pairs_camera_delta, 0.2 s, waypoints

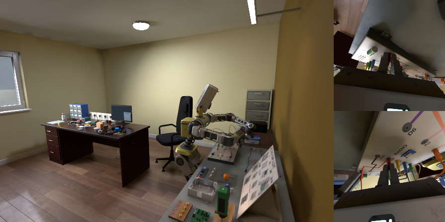R 610 324 1617, -15 66 73, -96 8 -27, 6. L 723 324 1709, -58 80 13, 2 17 -99, 11. Base. Camera 671, -2 -99 -17

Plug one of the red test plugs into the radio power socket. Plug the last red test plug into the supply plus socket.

R: position x=-1 y=+18 z=+3 rotation rx=-2.0 ry=+0.0 rz=+0.2 grip=-6 | L: position x=+0 y=-1 z=+0 rotation rx=+0.1 ry=+0.0 rz=+0.4 grip=-11 | base forward=+0 left=+0 turn_left=+0.0
